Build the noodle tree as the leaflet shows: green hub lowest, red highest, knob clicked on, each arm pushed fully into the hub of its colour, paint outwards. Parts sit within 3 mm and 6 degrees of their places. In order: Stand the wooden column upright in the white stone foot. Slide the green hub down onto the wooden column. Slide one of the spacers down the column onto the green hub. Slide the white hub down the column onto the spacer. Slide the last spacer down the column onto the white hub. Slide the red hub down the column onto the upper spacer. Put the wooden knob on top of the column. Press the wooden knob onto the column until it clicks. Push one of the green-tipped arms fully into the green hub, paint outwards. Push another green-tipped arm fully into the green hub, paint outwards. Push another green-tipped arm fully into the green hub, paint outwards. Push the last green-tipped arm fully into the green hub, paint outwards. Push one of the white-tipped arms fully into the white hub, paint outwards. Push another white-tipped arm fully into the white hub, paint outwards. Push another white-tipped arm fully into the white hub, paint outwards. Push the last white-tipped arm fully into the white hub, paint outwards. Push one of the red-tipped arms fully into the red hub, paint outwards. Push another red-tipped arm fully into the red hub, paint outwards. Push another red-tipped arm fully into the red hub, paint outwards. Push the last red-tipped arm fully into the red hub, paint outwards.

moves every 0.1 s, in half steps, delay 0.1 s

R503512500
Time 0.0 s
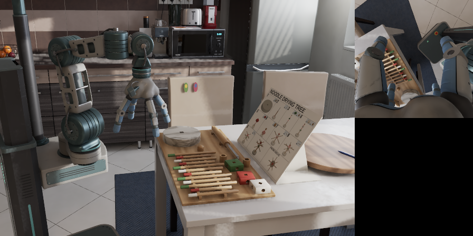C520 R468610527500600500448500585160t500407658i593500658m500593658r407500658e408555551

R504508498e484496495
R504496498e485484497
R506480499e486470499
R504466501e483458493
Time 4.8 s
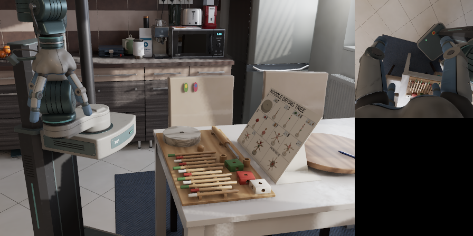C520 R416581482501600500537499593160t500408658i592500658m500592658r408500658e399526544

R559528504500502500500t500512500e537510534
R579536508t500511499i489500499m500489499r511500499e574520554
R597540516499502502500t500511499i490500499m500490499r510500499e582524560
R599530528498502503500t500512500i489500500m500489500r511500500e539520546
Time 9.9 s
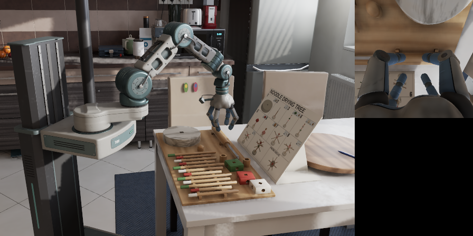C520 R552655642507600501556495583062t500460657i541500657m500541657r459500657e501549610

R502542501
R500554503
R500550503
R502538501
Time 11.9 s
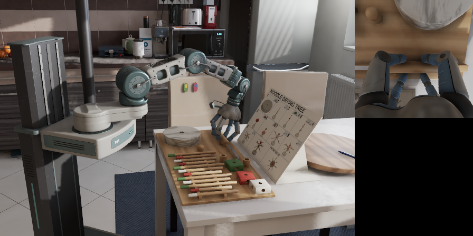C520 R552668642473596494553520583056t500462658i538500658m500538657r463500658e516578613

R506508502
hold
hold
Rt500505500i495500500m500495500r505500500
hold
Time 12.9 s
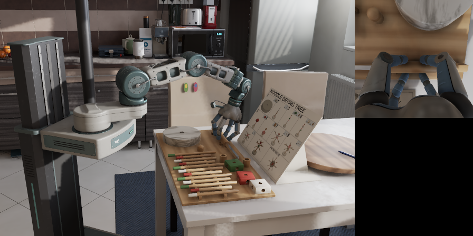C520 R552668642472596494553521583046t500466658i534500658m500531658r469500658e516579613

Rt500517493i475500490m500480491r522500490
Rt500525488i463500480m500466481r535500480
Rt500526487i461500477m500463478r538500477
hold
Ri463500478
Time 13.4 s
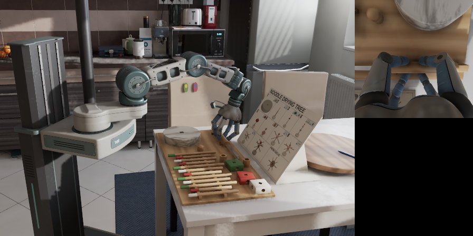C520 R552669642471596494553521583039t500471656i530500656m500529656r471500656e516579613

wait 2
R508500503
R508494503
R508484503
R506474502
R506472502
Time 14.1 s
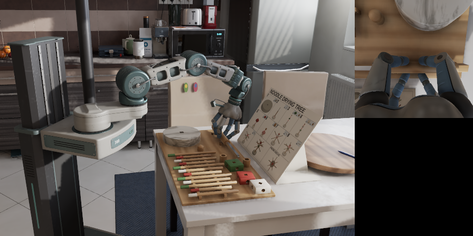C520 R552665642472596494553521582039t500471656i529500656m500529656r471500657e516577613

R508474503
R508482503
hold
hold
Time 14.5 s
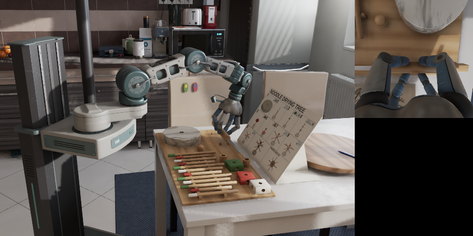C520 R552661642472596494553521583039t500471656i529500656m500529656r471500657e515575612

hold
hold
R505488504t500523489
R502474504501498498500
R493460502501494486500
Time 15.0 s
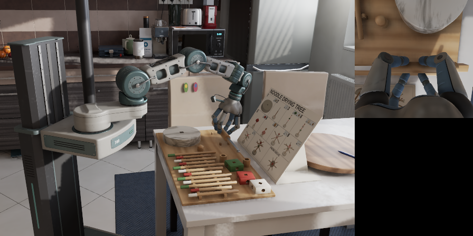C520 R552659642472596494553521583039t500471656i529500656m500529656r471500657e515572612

R482452501501488471500
R470454500501478454500
R464460498500472443500
R460468498495470439500e370388502
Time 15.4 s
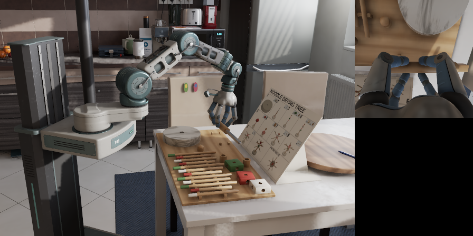C520 R548651643497600494546506589039t500471656i529500656m500529656r471500657e498547611

R457470498492470440500
R454472501489470440500
R454472501486470441500
R453470500481470441500
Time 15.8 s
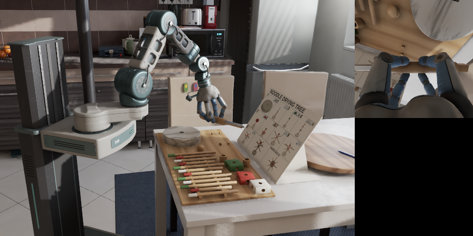C520 R539644642541591494526495596039t500471656i529500656m500529656r471500657e478535612

R449468502477468443500
R448466504471470444500e408504572
R446464503469472445500e404520584
R445466504465474447500e395540589
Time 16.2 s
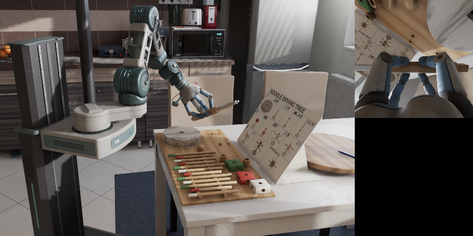C520 R529636642575566493504507600039t500471656i529500656m500529656r471500656e461535624

R442466505461476449500e383558588
R440466504458478449500e372568573
R439468502455482453500
R436466503453486456500
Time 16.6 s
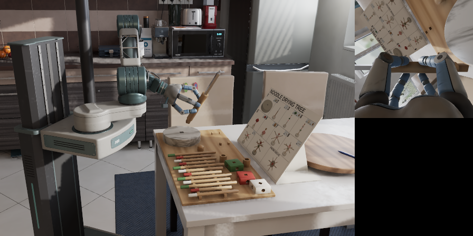C520 R517628643594533494493535593039t500471656i529500656m500529656r471500656e439549639

R436466503450490461500
R444478501455494470500
R457494498465498477500
R474518498476500485500
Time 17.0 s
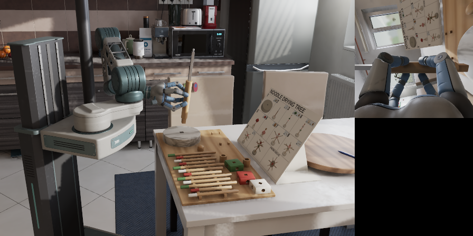C520 R504621644600506496499564577039t500471656i529500656m500529656r471500656e418561647

R486536499486502492500
R497538498494502498500
R501530498
R503518500
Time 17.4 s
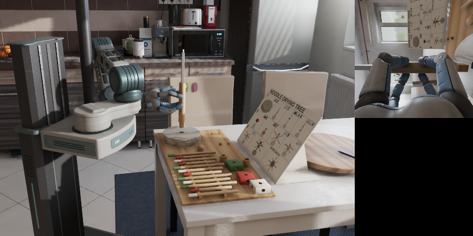C520 R501627643600500495504571570039t500471656i529500656m500529656r471500656e414571651

hold
Re511492448
Re511492448
hold
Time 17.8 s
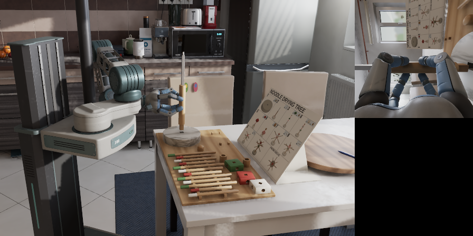C520 R501628644600500495503571570039t500471656i529500656m500529656r471500656e414571651

hold
Rt500522490m500464478
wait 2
R501504498
R502508497
R504512495
R505512496500502497500
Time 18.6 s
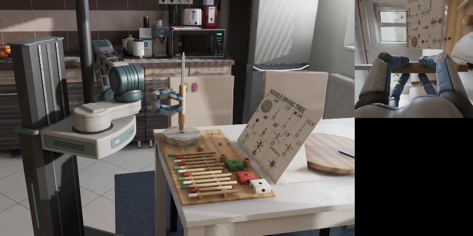C520 R501629643600500495503571570039t500471656i529500656m500529656r471500656e414573651

R504512498
R502510501500500500500
R501512498
R501512498
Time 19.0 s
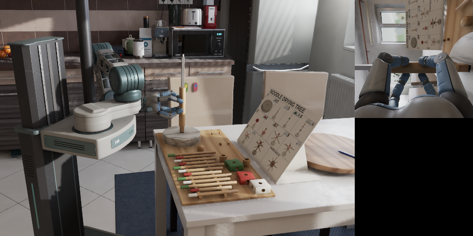C520 R501631643600499494504571570039t500471656i529500656m500529656r471500656e413575652

R503514500
R503514500
R503514500
R503512500
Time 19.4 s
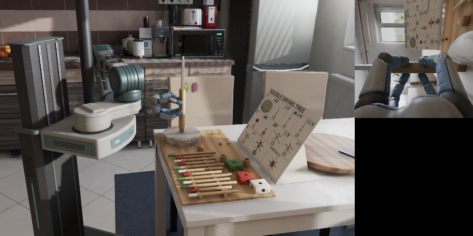C520 R501633643600499494504571570039t500471656i529500656m500529656r471500656e413578652

R503512500
R503514500
R501514498
R501514498
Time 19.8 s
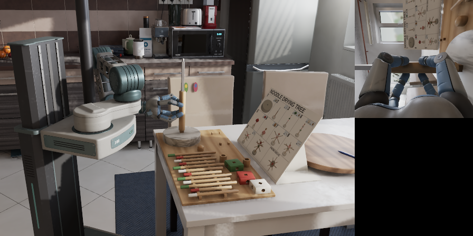C520 R501636643600500494504571570039t500471656i529500656m500529656r471500656e413580653

R503512500
R503514500
R503514500
R501510498
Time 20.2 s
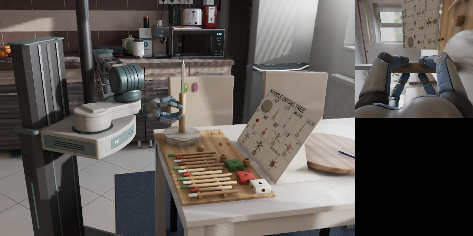C520 R501638643600500494504571570039t500471656i529500656m500529656r471500656e412583653

hold
R503506500
hold
hold
R503502500
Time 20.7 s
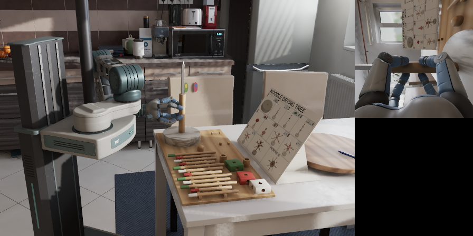C520 R501638643600499494505571570039t500471656i529500656m500529656r471500656e412583653

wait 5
Rt500521491i463500477r538500477
hold
Rt500516494i471500485m500471485r530500484
Rt500506498i489500496m500490496r511500496
Rt500499500i501500500m500501500r499500500
Rt500497500i503500500m500503500r497500500
Rt500495500i505500500m500505500r495500500
Rt500482500i518500500m500518500r481500500
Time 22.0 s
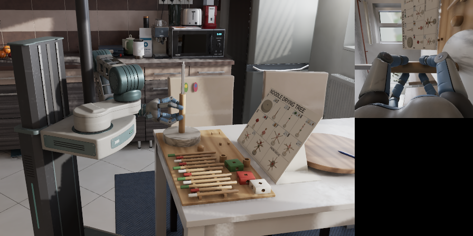C520 R501638643600500494504571570045t500468657i532500657m500532657r468500657e412583653

Rt500468500i533500499m500534499r466500499
Rt500476500i526500500m500526500r474500500
Rt500488500i514500500m500514500r486500500
Rr497500500
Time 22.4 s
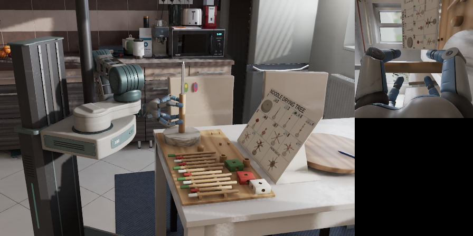C520 R501638643600500494504571570101t500439657i560500657m500560657r440500657e413583653

R501502498500500503500
R497504500501500508500i499500500
R492504501501500518500
R480498500502500534500
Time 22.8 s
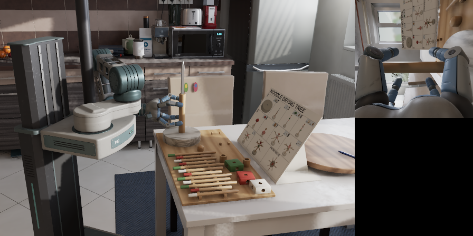C520 R501639643600504494501571570103t500439657i561500657m500561657r439500657e413577652

R470488500503500544500e529354420
R457478501504500552500e563334380
R451470499503502557500e587344361
R452468502502500551500e582380374
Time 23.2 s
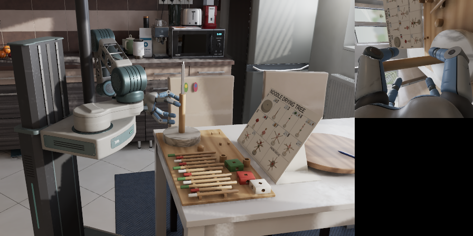C520 R492636643593537495478566572103t500439657i561500657m500561657r439500657e426546630

R458472504502500541500e564424403
R465476497503502527500e536458430
R469480488505506516500e517478446
R482488470516514519500e526482437
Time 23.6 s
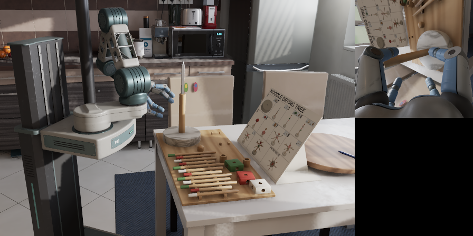C520 R483630643580560496462556573103t500439657i561500657m500561657r439500657e438534612

R499496450526522526500e547476413
R524506426533532536500e568472384
R544514413540542544500e576472359
R566518407542554548500e561480349
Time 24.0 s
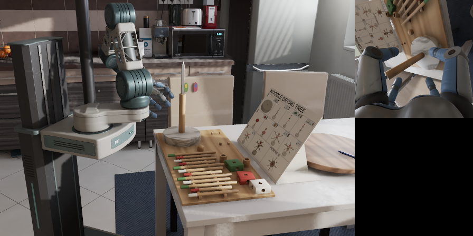C520 R483630631565576496468532589103t500439657i561500657m500561657r439500657e452528587

R584520405540564547500e534490359
R598520413538570543500e515498395
R608520420534574538500
R615520428530578534500
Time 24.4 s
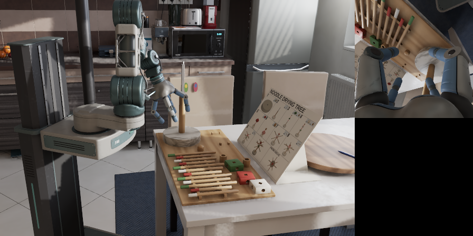C520 R500634612536593497509500600103t500439657i561500657m500561657r439500657e459527564

R617522435526584529500
R616524439521588523500
R614526442517588520500
R616528443514590518500
